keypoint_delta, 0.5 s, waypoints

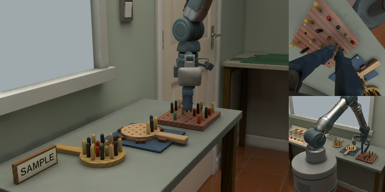R 135 317 1107, 0 100 0, -7 0 -100, 8. Base. Camera 1200, 0 25 97, 100 2 0

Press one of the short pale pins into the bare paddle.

R441462454499501491503500507 B500500500
